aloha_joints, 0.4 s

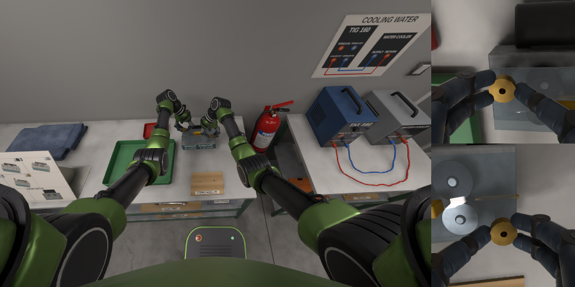R joints -19 38 58 33 -88 104, 649 25 962, 0 -10 -99, 10 -99 10, 18, tips 0 -19 145, 12 16 146, -12 16 146. L joints 2 40 54 34 -97 87, 697 190 963, 1 10 -100, -8 -99 -10, 17, tips 0 19 144, 12 -16 145, -12 -15 145. Torso joints 727. Base. Head 0 57. Camera 107 1 1719, 54 0 -84, 0 -100 0
[0.026, 0.703, 0.939, 0.600, -1.686, 1.518, 0.13, 0.000, 0.019, 0.144, 0.012, -0.016, 0.145, -0.012, -0.015, 0.145, -0.333, 0.658, 1.018, 0.581, -1.532, 1.820, 0.14, 0.000, -0.019, 0.145, 0.012, 0.016, 0.146, -0.012, 0.016, 0.146, 0.727, 0.000, 0.000, 0.000, 0.001, 0.996]

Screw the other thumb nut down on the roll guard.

[-0.010, 0.924, 0.523, 0.307, -1.977, 0.551, 0.02, 0.000, 0.001, 0.137, 0.012, -0.005, 0.141, -0.012, -0.005, 0.141, -0.384, 0.533, 1.227, 0.183, -1.173, 2.824, 0.03, 0.000, -0.009, 0.141, 0.012, 0.011, 0.144, -0.012, 0.011, 0.144, 0.727, 0.000, 0.000, 0.000, -0.002, 0.994]
